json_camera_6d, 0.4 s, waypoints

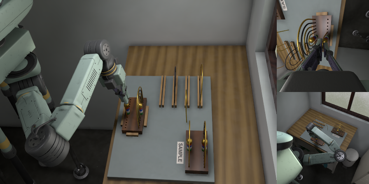R -54 21 1334, 34 65 68, -93 13 33, 3. Base. Camera 1126, -10 -67 -74
{"arm": {"position": [-0.054, 0.021, 1.334], "rotation": [-0.125, 0.746, -0.654, -0.934, 0.135, 0.332], "gripper": 0.003}, "base": [0.000, 0.000, 0.000]}

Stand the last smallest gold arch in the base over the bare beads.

{"arm": {"position": [-0.052, 0.033, 1.348], "rotation": [-0.125, 0.746, -0.655, -0.934, 0.133, 0.330], "gripper": 0.000}, "base": [0.000, 0.000, 0.000]}
